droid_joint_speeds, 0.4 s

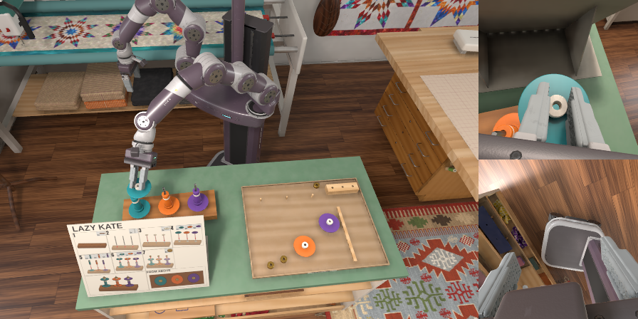R joints 58 -16 45 109 0 42 10, 205 -419 1030, 0 0 -100, -93 -38 0, 94. L joints -25 46 -3 77 -52 36 -102, 665 21 1097, 67 20 -71, 29 -96 1, 22. Torso joints 731. Base. Camera 993 588 2021, -53 -28 -80, -50 87 2

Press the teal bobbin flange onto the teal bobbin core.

[0.00, -0.01, 0.00, 0.01, 0.00, 0.00, 0.00, 0.00, -0.09, 0.22, -0.03, -0.27, 0.06, 0.05, -0.09, 1.00, 0.000, 0.000, 0.000, 0.000]
